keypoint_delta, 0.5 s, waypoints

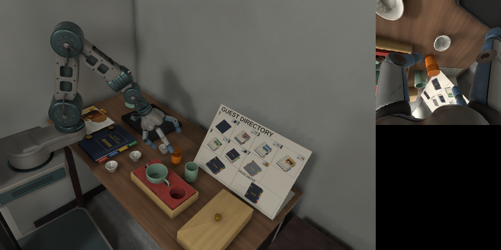R -48 747 925, 51 86 4, 80 -49 34, 108, tips 0 -62 158, 124 0 138, 0 66 158, -124 0 138. Base. Camera 1651, 4 59 81, 100 -7 0

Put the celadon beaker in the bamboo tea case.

R546487458538474467459528503t500516500i500500500m500483500r500500500 B500500500
